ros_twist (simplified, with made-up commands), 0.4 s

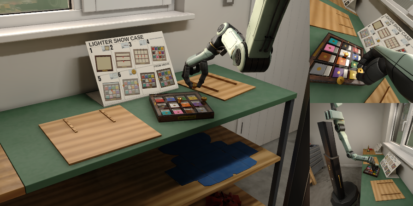R 271 -502 92, -1 -1 -100, 99 -11 -1, 15, tips 20 40 148, 31 74 150, 7 74 149, -13 52 67. Base. Camera 339 965 629, 7 -91 -40, -100 -8 1

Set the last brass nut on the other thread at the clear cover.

twist: {linear: {x: 0.218, y: 0.132, z: -0.011}, angular: {x: 0.01, y: 0.01, z: 1.60}}
gripper: {position: 0.000}
thumb: {thumb_x: 0.000, thumb_y: 0.001, thumb_z: -0.001}
index: {index_x: 0.000, index_y: 0.002, index_z: 0.000}
middle: {middle_x: 0.000, middle_y: 0.000, middle_z: 0.000}
ring: {ring_x: 0.000, ring_y: 0.000, ring_z: 0.000}
cmd_vel: {linear: {x: 0.000, y: 0.000}, angular: {z: 0.000}}
